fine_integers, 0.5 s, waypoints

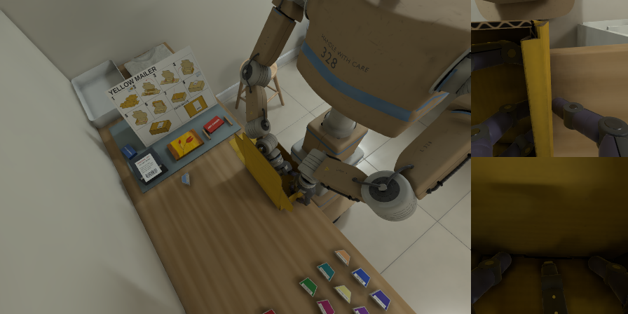R 327 96 16, 3 75 -66, -100 4 0, 80, tips 0 -48 146, 0 49 146. L 327 117 25, 15 -3 -99, 4 100 -2, 12, tips 0 9 144, 0 -20 143. Base. Camera 615 285 950, -19 -44 -88, -81 57 -11
32701,9568,1633,-16830,17503,7563,8037,0,-4839,14591,0,4858,14604,32742,11712,2473,566,29905,-348,1248,0,906,14389,0,-2001,14330,0,0,0

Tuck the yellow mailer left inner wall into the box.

32644,9790,1222,-16879,17531,7511,7964,0,-4987,14695,0,4613,14792,32610,11374,2740,578,29902,-351,3428,0,2568,14600,0,-2523,14613,6,-6,-5
